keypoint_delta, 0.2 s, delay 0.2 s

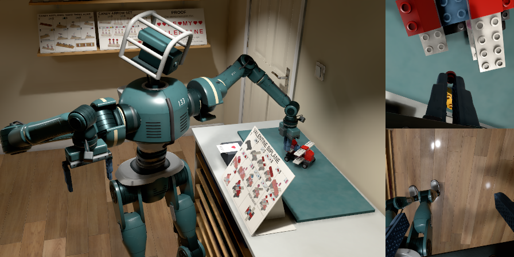R -295 720 1039, 0 100 0, -85 0 -52, 110. L 472 1022 1775, 0 100 -1, 38 0 -92, 8. Base. Camera 1136, 1 46 89, 100 -1 0

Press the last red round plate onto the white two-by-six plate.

R500500500 L513492539505499511497499486 B500500500
